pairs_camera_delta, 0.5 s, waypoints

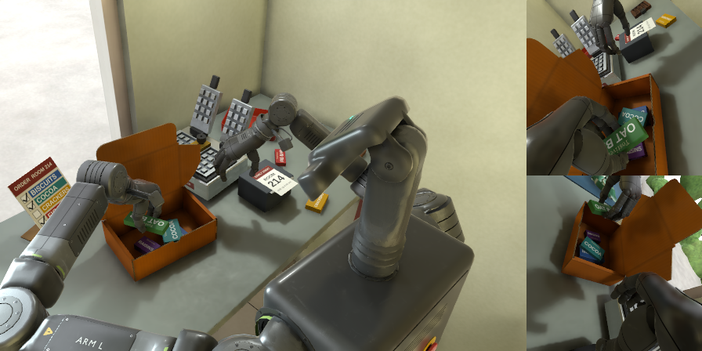R -67 -3 1183, -10 71 70, -96 11 -24, 62, tips 15 8 124, 21 85 126, 4 85 125, -13 86 122, -28 88 110. L -265 105 1021, -8 78 62, -34 56 -75, 29, tips 15 -23 124, 21 -67 125, 4 -67 125, -12 -66 122, -27 -64 110. Base. Camera 870, 8 -78 -63

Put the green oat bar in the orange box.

R: position x=+95 y=-66 z=+99 rotation rx=+3.5 ry=+5.1 rz=+4.9 grip=-1 thumb thumb_x=+1 thumb_y=+0 thumb_z=+0 index index_x=+0 index_y=+0 index_z=+0 ring ring_x=+0 ring_y=+0 ring_z=+0 little little_x=+0 little_y=+0 little_z=+0 | L: position x=-17 y=+40 z=+69 rotation rx=-1.2 ry=+11.9 rz=+9.6 grip=-14 thumb thumb_x=+0 thumb_y=-13 thumb_z=-3 index index_x=+0 index_y=+7 index_z=-2 middle middle_x=+0 middle_y=+4 middle_z=-1 ring ring_x=+0 ring_y=+2 ring_z=+0 little little_x=+0 little_y=-1 little_z=+0
